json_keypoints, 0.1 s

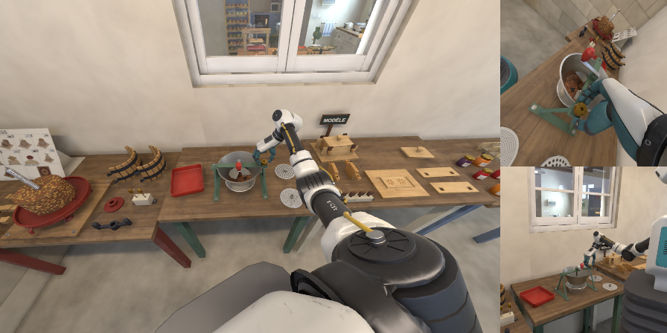R 533 -382 187, 0 -1 -100, 39 92 -1, 37, tips 16 21 124, 24 72 125, 6 72 126, -10 41 59, -22 40 55. Base. Head -29 47. Camera 61 -42 760, 60 -33 -73, -48 -87 0
{"arm": {"points": [533.0, -380.8, 306.9, 521.9, -407.7, 187.0, 543.8, -355.3, 186.7], "thumb": [15.6, 20.5, 124.3], "index": [23.6, 72.2, 125.4], "middle": [6.5, 72.4, 125.5], "ring": [-9.8, 41.3, 59.3], "little": [-21.8, 39.7, 54.8]}, "base": [0.0, 0.0, 0.000], "head": [-0.506, 0.814]}

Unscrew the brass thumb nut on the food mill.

{"arm": {"points": [531.9, -380.2, 306.3, 511.6, -399.8, 186.4, 551.8, -361.0, 186.2], "thumb": [14.7, 21.1, 124.5], "index": [23.6, 71.8, 125.4], "middle": [6.4, 72.9, 125.5], "ring": [-9.7, 40.5, 63.9], "little": [-21.7, 39.5, 56.7]}, "base": [0.0, -0.1, 0.000]}
